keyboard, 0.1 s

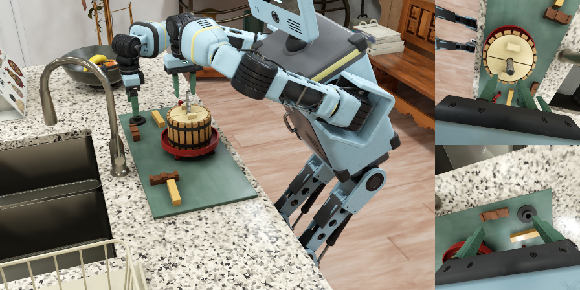R -289 706 1429, 0 100 -1, -31 1 95, 102. L -104 614 1337, 1 100 1, -94 1 -33, 40. Base. Camera 814, 0 52 86, 100 0 0

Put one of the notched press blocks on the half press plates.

R> f7 s12 L> r16 s7
